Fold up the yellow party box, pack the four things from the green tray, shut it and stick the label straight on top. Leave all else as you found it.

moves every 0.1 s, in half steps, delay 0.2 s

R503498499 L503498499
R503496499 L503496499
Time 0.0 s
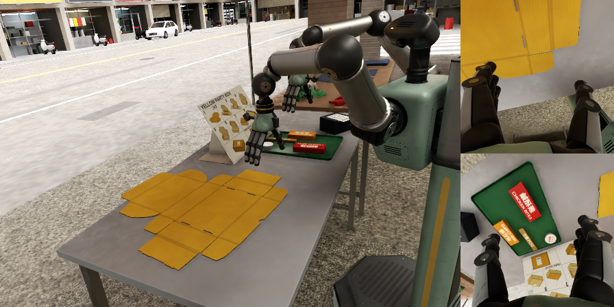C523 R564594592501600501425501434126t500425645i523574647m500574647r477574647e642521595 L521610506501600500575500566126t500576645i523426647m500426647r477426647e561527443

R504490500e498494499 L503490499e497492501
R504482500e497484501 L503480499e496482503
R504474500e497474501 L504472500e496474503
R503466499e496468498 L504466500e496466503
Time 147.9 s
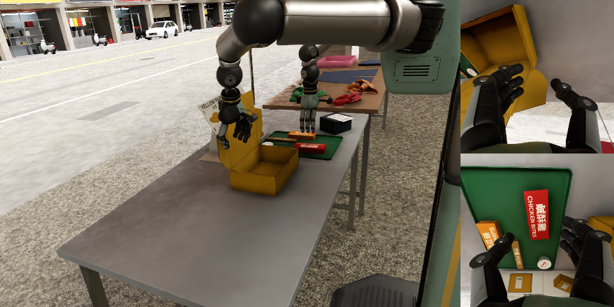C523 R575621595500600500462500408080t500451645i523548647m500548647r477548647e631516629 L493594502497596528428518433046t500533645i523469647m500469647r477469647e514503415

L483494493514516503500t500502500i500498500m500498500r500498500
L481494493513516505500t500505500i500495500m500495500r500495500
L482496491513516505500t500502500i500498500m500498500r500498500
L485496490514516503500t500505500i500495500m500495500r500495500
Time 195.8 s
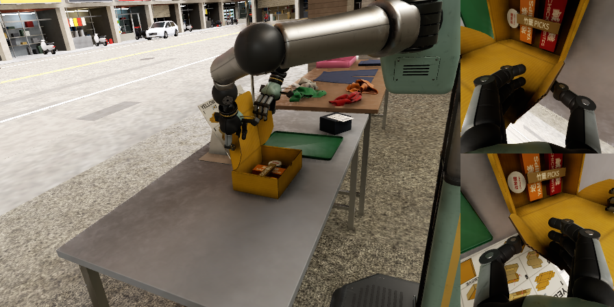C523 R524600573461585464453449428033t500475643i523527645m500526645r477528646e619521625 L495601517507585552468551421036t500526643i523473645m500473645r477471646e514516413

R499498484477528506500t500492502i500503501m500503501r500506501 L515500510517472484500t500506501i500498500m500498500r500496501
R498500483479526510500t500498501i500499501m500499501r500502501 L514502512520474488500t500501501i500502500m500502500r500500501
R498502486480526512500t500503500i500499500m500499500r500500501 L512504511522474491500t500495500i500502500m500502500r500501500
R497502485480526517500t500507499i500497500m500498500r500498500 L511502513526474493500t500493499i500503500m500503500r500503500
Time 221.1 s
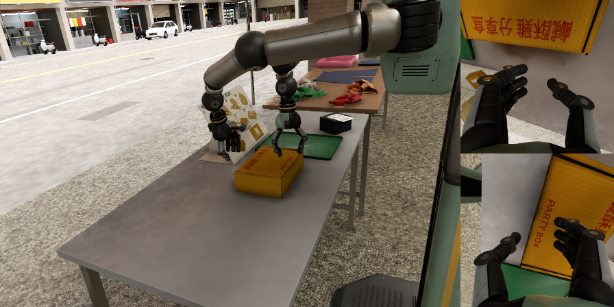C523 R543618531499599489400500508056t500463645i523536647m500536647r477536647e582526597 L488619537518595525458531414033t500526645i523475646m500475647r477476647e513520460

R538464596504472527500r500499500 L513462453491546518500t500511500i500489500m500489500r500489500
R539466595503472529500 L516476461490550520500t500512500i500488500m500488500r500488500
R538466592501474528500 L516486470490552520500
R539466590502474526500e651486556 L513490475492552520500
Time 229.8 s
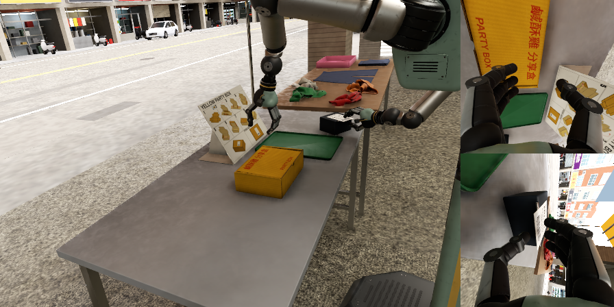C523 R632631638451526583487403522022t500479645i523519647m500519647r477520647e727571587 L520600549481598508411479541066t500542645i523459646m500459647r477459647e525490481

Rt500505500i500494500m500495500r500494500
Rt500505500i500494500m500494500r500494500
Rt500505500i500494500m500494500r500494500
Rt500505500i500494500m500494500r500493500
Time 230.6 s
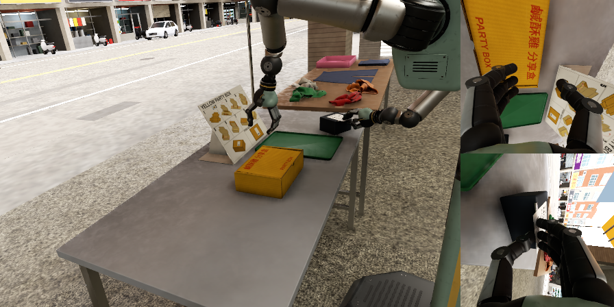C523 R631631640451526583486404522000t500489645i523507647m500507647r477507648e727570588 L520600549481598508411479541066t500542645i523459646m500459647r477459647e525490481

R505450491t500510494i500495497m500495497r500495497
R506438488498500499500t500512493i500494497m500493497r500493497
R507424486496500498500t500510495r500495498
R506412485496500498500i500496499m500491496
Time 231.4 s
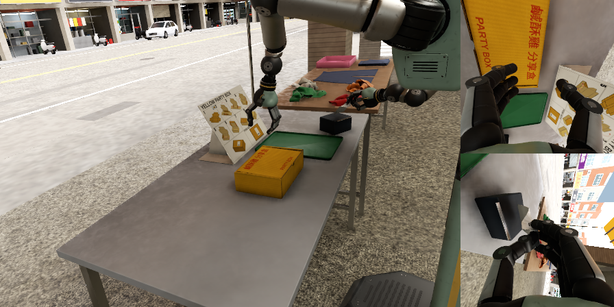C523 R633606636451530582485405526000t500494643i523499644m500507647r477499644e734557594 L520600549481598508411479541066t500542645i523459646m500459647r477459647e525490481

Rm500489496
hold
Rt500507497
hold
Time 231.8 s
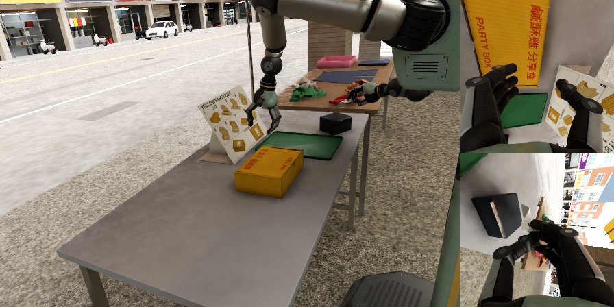C523 R634602635451531582484405527000t500494643i523499644m500507647r477498644e736555593 L520600549481598508411479541066t500542645i523459646m500459647r477459647e525490481

Rm500489495 L492498485500496500500
L477494466500490500500
L461492448502484501500e479514449
L452492437502480501500e474526433
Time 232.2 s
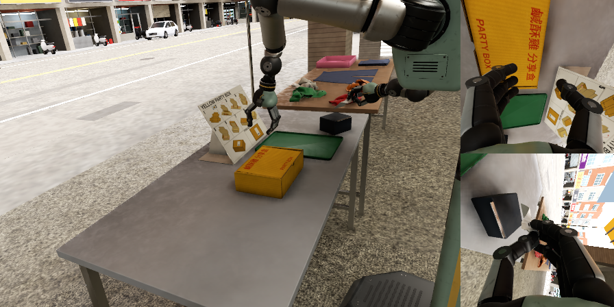C523 R634602635451531582484405527000t500493644i523499644m500507647r477498644e736555593 L519600547481598508410479539066t500542645i523459646m500459647r477459647e525490480

L450492431501480498500e477530432
L455490438500482500500e485520443
Re494498508 L470494457500486500500e493508465
Re487494520 L488496480
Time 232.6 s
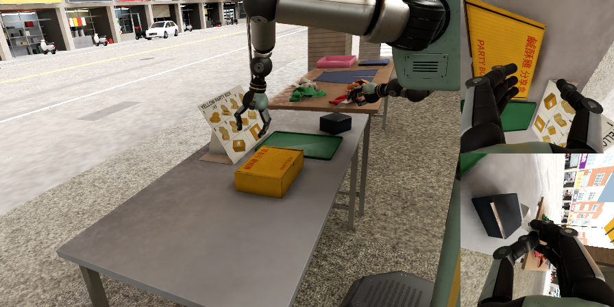C523 R634602635451531582484405527000t500493644i523499644m500507647r477498644e736555593 L508598534480598506406479526066t500542645i523459646m500459647r477459647e520494467

Re481490528
Re480490530
R500498500e481490528
R489498487500498500500m500488495e477506518
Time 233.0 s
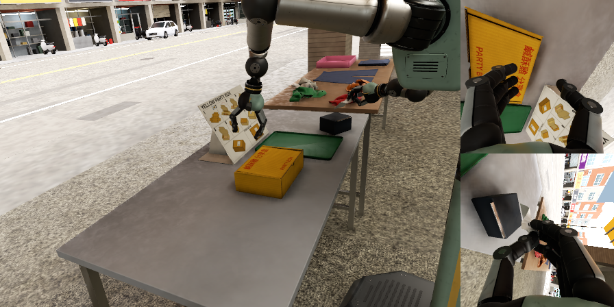C523 R634602635451531582484405526000t500493644i523499644m500507647r477498644e734554597 L506598531480598505405479522066t500542645i523459646m500459647r477459647e519494462

R464498461500494500500e477538492
R442500438499490497500e475568469
R429500425499488497500e469582455
R424500420500488500500
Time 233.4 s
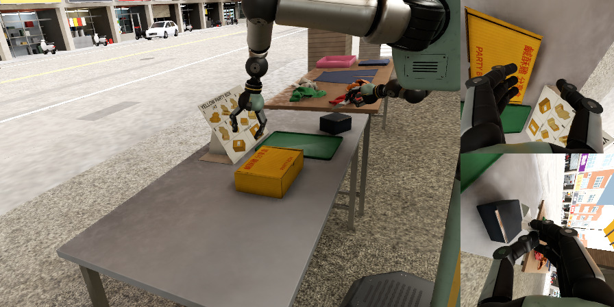C523 R629603631449531580483405526000t500493644i523499644m500506647r477498644e730556599 L506598531480598505405479522066t500542645i523459646m500459647r477459647e519494462

R423500419500486500500
R423500419500486500500
R423498419498486499500t500507497m500487494
R423500419498486499500e440562451
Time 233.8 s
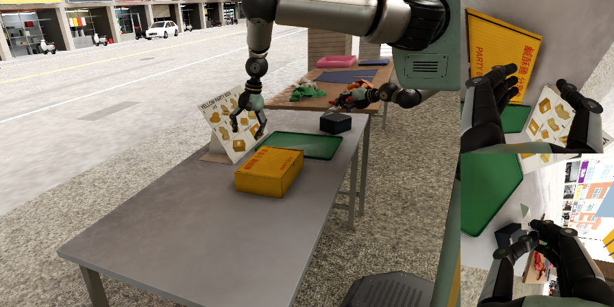C523 R612603614442532575480405525000t500493644i523499644m500506647r477498644e722574588 L506598531480598505405479522066t500542645i523459646m500459647r477459647e519494462

R423500422500486500500
R422500421500486500500
R423500422497486501500
R423500422497486501500e435536455
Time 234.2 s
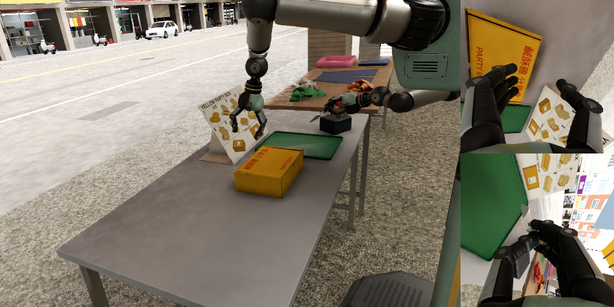C523 R594603597435532569477405523000t500493644i523499644m500506647r477498644e709588576 L505598531480598505405479522066t500542645i523459646m500459647r477459647e519494462

R424502420500486500500e433532456
R423500422500486500500e433526456
R423500422498486499500e433522456
R426500421498486499500e434516457
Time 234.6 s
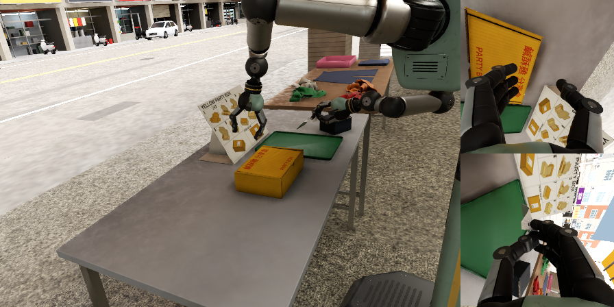C523 R577603580429533562475405521000t500493644i523499644m500506647r477498644e695596564 L505598531480598505405479522066t500542645i523459646m500459647r477459647e519494462

R425500423498486499500e435512460
R425500423498486499500e434506461
R424500425500486500500t500506498m500486493r500499500e434504461
R427500424500486500500e436500462
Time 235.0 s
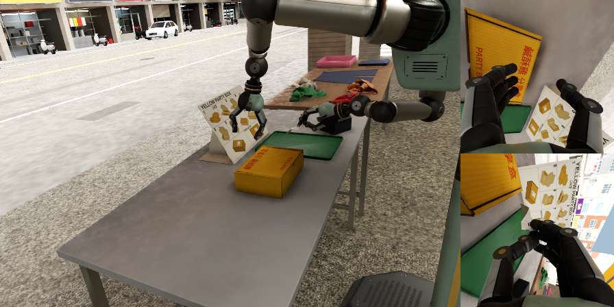C523 R560603563423534555472406519000t500493644i523499644m500506647r477498644e681600554 L505598531480598505405479522066t500542645i523459646m500459647r477459647e519494462

R427500424498486499500e437496465
R428498426497486501500e439492466
R435498435498488499500e444492469
R454510449498490499500
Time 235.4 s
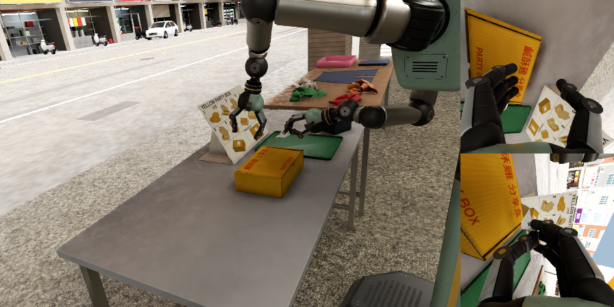C523 R543604546418534547470406516000t500493644i523499644m500506647r477497644e667600545 L505598531480598505405479522066t500542645i523459646m500459647r477459647e519494462

R480532474
R502544492
R512542499497500496500
R513536498496500491500 L506502514
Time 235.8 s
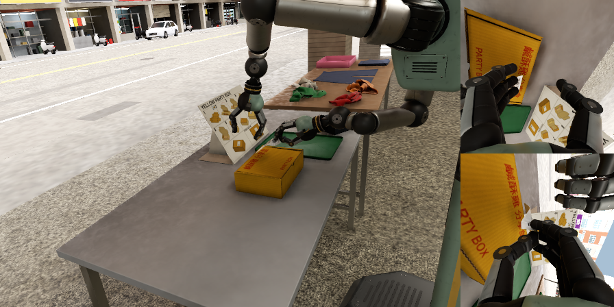C523 R534608537416535542469406515000t500493644i523499644m500506647r477497644e659599540 L505598530480598505405479521066t500542645i523459646m500459647r477459647e519494462

R513530496493500487500 L508510540
R514526494490500484500 L510516564
R516524495489500478500 L511516578
R518524496488500476500e486496497 L513516579
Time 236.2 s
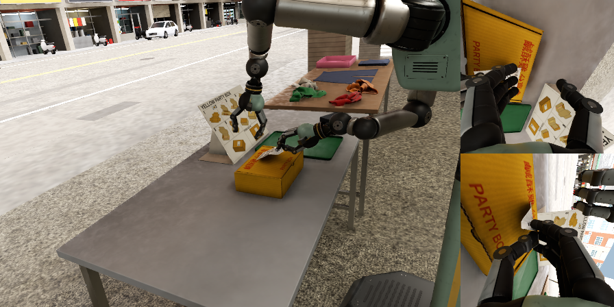C523 R536616536419542541462409519000t500493644i523499644m500506647r477497644e661599539 L506599536480598505405479521066t500542645i523459646m500459647r477459647e520495466

R517522493488500476500e475494509 L514516573
R512516495490500479500e473496513 L512512556501500503500
R506508497493500487500 L508506529
R504506500t500506497i500499499m500484492r500499499
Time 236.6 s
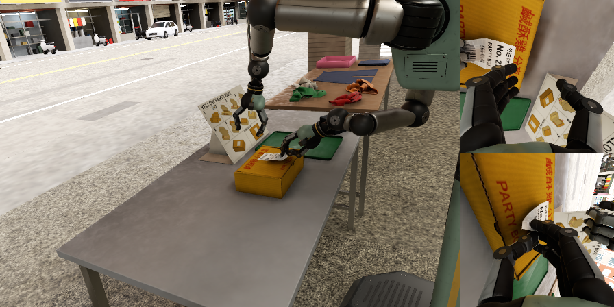C523 R539621535427558536448419526000t500493644i523499644m500506647r477497644e658599539 L509604552480598504404480521066t500542645i523459646m500459647r477459647e523499482

hold
hold
Ri500499500m500485493
hold
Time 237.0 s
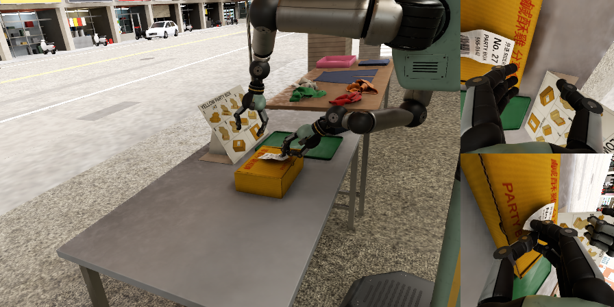C523 R539622535429562535445421528000t500494644i523498643m500507647r477497644e656598539 L509604554479598505405479521066t500542645i523459646m500459647r477459647e525500485

L503498504
L502498505
hold
hold
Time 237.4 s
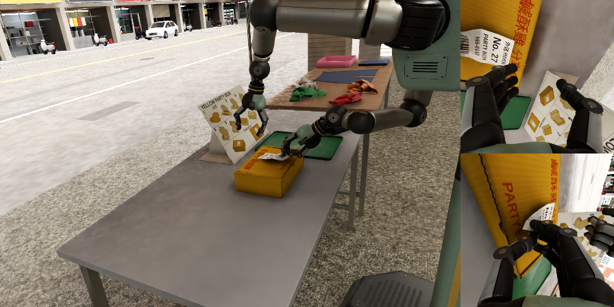C523 R540622535429562535445421528000t500494644i523498643m500507647r477497644e656598539 L509604555479598505405479521066t500542645i523459646m500459647r477459647e525500486

hold
R504504509500496500500
R507504513500492500500
R508504511
R505504507
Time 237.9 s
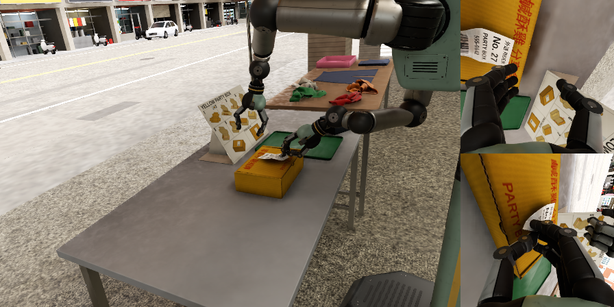C523 R540622535429562534445421527000t500493644i523498643m500507647r477497644e657599540 L509604555479598505405479521066t500542645i523459646m500459647r477459647e525501486

hold
hold
L511526488
L517552475
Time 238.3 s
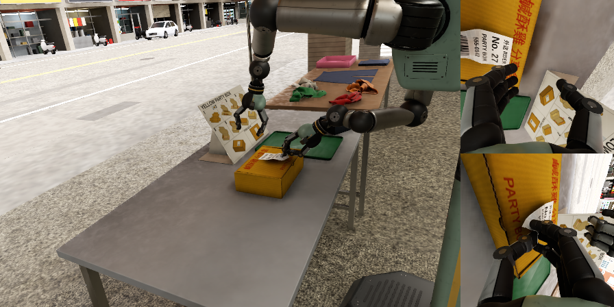C523 R540622536428562532444421526000t500493644i523497643m500507646r477498644e659599542 L509604555479598505405479521066t500542645i523459646m500459647r477459647e525501486

L521568468
L519566472e496530495
Ri500499500m500484493r500497499 L518560478e496532498
L513546489e499526502
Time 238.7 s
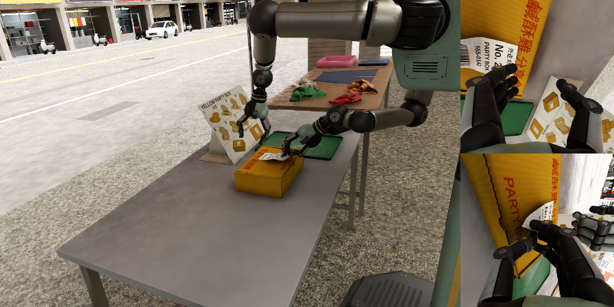C523 R540622536428562532444421526000t500493644i523497643m500507646r477498644e659599542 L511613550479598505405479521066t500542645i523459646m500459647r477459647e523506484

L507536495e500526504
L504530497e502524505
L501516498
hold
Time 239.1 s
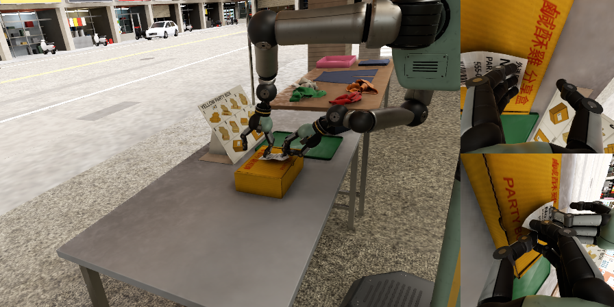C523 R540622536428562532444421526000t500493644i523497644m500506646r477497644e659599542 L514625547480598505405479521066t500542645i523459646m500459647r477459647e523511484

R501504503501500498500i500498499r500498499
Lr500498500
hold
Rt500505498i500499499m500488495r500499499 Li500500501r500497500
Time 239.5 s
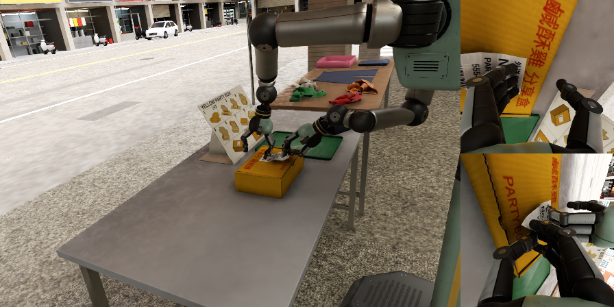C523 R540622536428562533444421526000t500493644i523497644m500506646r477497644e659599542 L514626547480598505404480521066t500542645i523459646m500459646r477460646e523512484

R502502501t500502500m500496499
R500498500t500499500i500501500m500501500r500501500
Li500499501
Ri500501500r500501500 Lr500497501
Rt500498500i500502500m500501500r500502500
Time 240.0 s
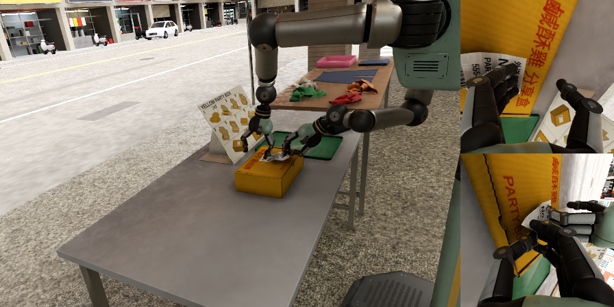C523 R540622536429562533444421526000t500492644i523497643m500508647r477497644e658599542 L514626547481598505404480521066t500542645i523459646m500459646r477460646e523512484

Rt500496500i500504500m500503500r500504500 Lr500497501
Rt500491500i500513501m500507499r500511501 L501508498m500500501
Rt500485500i500519502m500510499r500516502
R502498501t500482500i500518503m500510500r500517502
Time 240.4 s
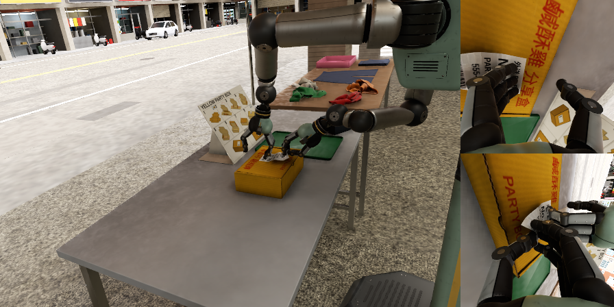C523 R540622536429562533444422526001t500491644i523500643m500509647r477500644e658599542 L514626547481598505404480521066t500542645i523459647m500459646r477460647e523512484

R502498501t500484500r500513502 Lr500496500
Rt500488499
R505498498
R514494494
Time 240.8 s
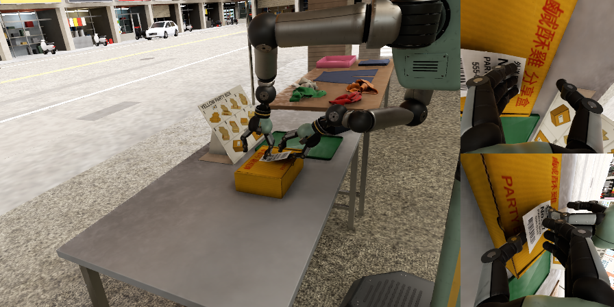C523 R540622536429562533444421525028t500474645i523518646m500519646r477517646e658598542 L514626547481598505404480521066t500542645i523459647m500459647r477459647e523512484

R526490489t500499500r500501500
R535486484t500504501 Li500501500
R539486486t500508501e524508481
R544478498t500509501e541508465 Lm500501500r500498501
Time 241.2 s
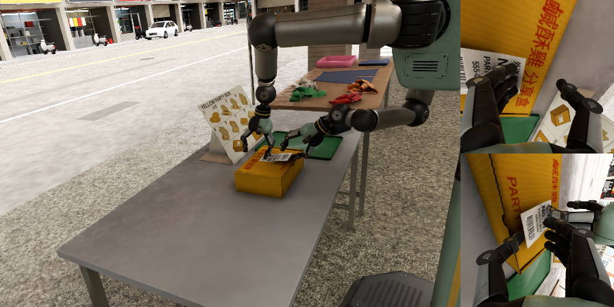C523 R543621535429562533444421525033t500469644i523519646m500520646r477519646e659599541 L514626547481598505404480521066t500542645i523459647m500459647r477458646e523512484

R549466514t500501500i500507500m500506500r500507500e553504453
R551456536t500494500i500510500m500509500r500510500e558498449
R549452557t500489500i500513500m500512500r500513500e554496452
R542452576t500488500i500513500m500512500r500512500e542496463
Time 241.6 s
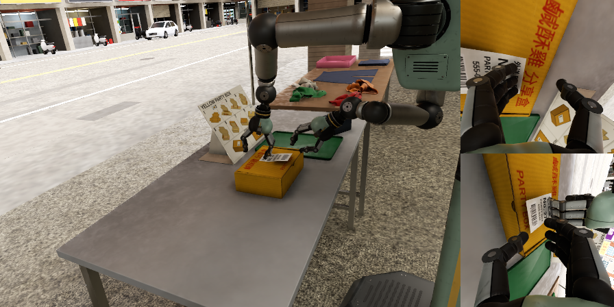C523 R553615536429562532444421526029t500475645i523522646m500522647r477522646e668600535 L514626547481598505404480521066t500542645i523459647m500459647r477458647e523512484

R535452588t500487500i500513500m500513500r500512500e526498480
R534452594t500487500i500512500m500513500r500512500e510502507
R533452592t500487500i500512500m500513500r500513500e499504520
R531454584t500490500i500509500e491502495 Lr500498500
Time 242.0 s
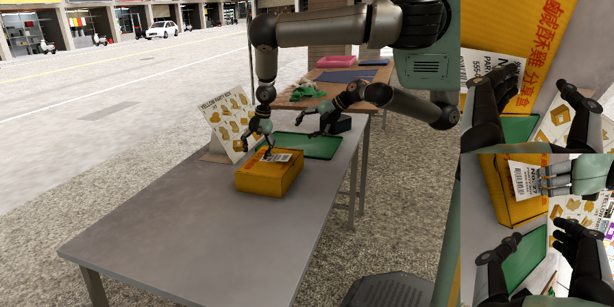C523 R562604553429562533444421526056t500463645i523537646m500536647r477536646e677599527 L514626547481598505404480521066t500542645i523459647m500459647r477459647e523513484

R526460572e486500488
R515478540500500500500e488500496
R506492514e495502502 Lr500499501
hold
